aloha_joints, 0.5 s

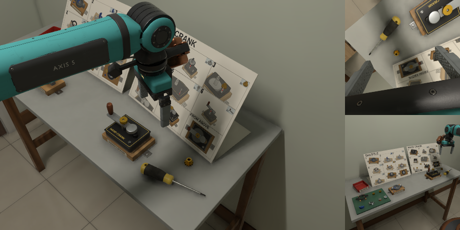R joints -6 -6 98 0 88 6, 591 59 1036, 0 0 -100, 0 100 0, 110. Base. Camera 346 -488 1602, 34 62 -71, 88 -48 0
[-0.112, -0.107, 1.714, -0.001, 1.534, 0.112, 1.00, 0.000, 0.000, 0.000]

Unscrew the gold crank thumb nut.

[-0.170, -0.148, 1.777, 0.007, 1.422, 0.530, 0.62, 0.000, 0.000, 0.000]
